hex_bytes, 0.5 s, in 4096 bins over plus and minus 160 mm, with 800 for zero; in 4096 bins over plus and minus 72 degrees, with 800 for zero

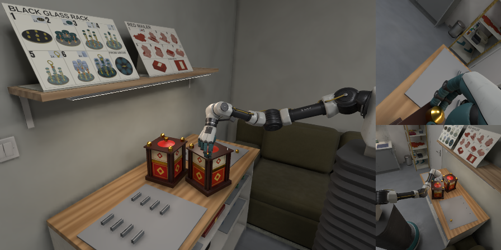R 110 485 950, 0 100 -1, -39 0 -92, 22, tips 15 29 124, 24 66 125, 6 67 125, -10 40 66, -21 39 59. Base. Camera 724, 0 33 94, 100 0 0

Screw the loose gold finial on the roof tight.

8068057FE7FE8017FCF7980F8727DE7F47A97F38007A57E68018047C480D8017D0800800800
